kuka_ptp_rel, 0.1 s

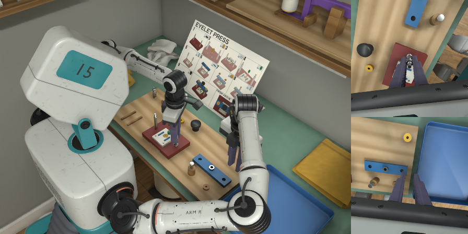R joints 123 50 -101 98 -67 102 -132, 438 -262 126, 0 0 -100, 0 -100 0, 22. L joints 114 11 -92 92 113 -92 21, 396 -12 84, 0 0 -100, -87 -50 0, 16. Torso joints 229. Base. Camera -177 -689 1031, 47 55 -69, 76 -65 -1

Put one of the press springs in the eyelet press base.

R: PTP_REL {A1 -0.03, A2 -0.03, A3 -0.01, A4 -0.07, A5 -0.01, A6 -0.01, A7 -0.04}
L: PTP_REL {A1 -0.11, A2 -0.02, A3 -0.07, A4 -0.02, A5 -0.09, A6 0.08, A7 -0.03}
L: GRIP(0.0)
